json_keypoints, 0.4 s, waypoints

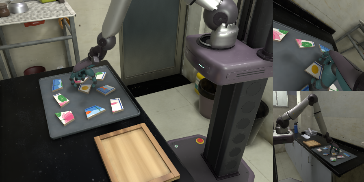R 557 -190 25, 0 -1 -100, 94 -34 0, 45, tips 14 6 121, 15 88 122, 6 44 74, -10 40 66, -21 39 60. Base. Camera 577 775 623, -22 -80 -56, -96 27 -1
{"arm": {"points": [557.0, -189.1, 144.6, 526.0, -178.9, 24.6, 587.0, -200.9, 24.5], "thumb": [14.2, 6.0, 121.1], "index": [15.2, 87.6, 122.2], "middle": [6.1, 43.9, 74.0], "ring": [-9.9, 39.9, 66.4], "little": [-21.4, 39.0, 59.8]}, "base": [0.0, 0.0, 0.000]}

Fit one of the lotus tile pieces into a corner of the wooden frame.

{"arm": {"points": [557.0, -188.6, 128.9, 526.4, -178.5, 8.9, 586.7, -200.1, 8.8], "thumb": [13.1, 5.8, 121.0], "index": [15.2, 88.8, 122.1], "middle": [6.1, 43.9, 73.9], "ring": [-9.9, 40.0, 66.1], "little": [-21.2, 39.0, 59.8]}, "base": [-0.1, 0.1, 0.000]}
